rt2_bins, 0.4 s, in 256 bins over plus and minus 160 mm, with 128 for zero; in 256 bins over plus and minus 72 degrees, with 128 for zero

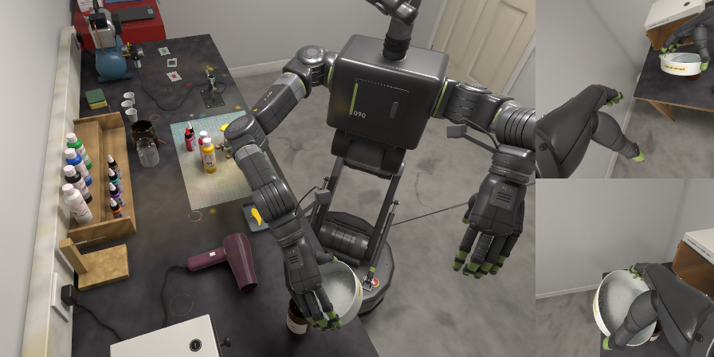R 624 73 178, -21 63 -75, 94 33 2, 96, tips 16 -23 117, 22 115 119, 4 115 121, -12 116 117, -28 106 101. L 489 262 299, 0 0 -100, -100 0 0, 96, tips 15 12 123, 21 -106 124, 4 -106 125, -13 -107 122, -28 -104 102. Camera 998 96 856, -63 -30 -72, -44 90 1

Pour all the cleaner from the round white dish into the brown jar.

0 128 126 129 132 129 128 0 128 128 128 128 128 128 128 128 128 128 128 128 128 128 128 128 128 128 128 128 128 0 128 128 128 128 128 128 128 128 128 128 128 128 128 128 128
